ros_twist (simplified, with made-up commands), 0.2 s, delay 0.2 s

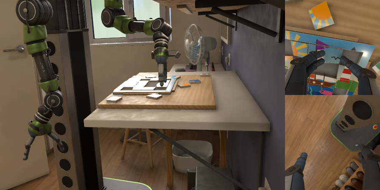R -105 -266 669, -8 11 -99, 67 74 3, 126, tips 0 -75 146, 12 74 147, -12 74 147. L 331 47 916, -2 7 -100, 20 -98 -7, 38, tips 0 28 145, 12 -27 146, -12 -27 147. Base. Camera 669 -1126 1166, -34 91 -25, 94 33 -5

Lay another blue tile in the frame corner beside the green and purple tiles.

right_twist: {linear: {x: 0.000, y: 0.000, z: 0.000}, angular: {x: 0.00, y: 0.00, z: 0.00}}
right_gripper: {position: 0.126}
right_thumb: {thumb_x: 0.000, thumb_y: 0.000, thumb_z: 0.000}
right_index: {index_x: 0.000, index_y: 0.000, index_z: 0.000}
right_middle: {middle_x: 0.000, middle_y: 0.000, middle_z: 0.000}
left_twist: {linear: {x: 0.135, y: 0.166, z: 0.020}, angular: {x: -0.07, y: -0.02, z: 0.45}}
left_gripper: {position: 0.038}
left_thumb: {thumb_x: 0.000, thumb_y: 0.000, thumb_z: 0.000}
left_index: {index_x: 0.000, index_y: 0.000, index_z: 0.000}
left_middle: {middle_x: 0.000, middle_y: 0.000, middle_z: 0.000}
cmd_vel: {linear: {x: 0.000, y: 0.000}, angular: {z: 0.00}}
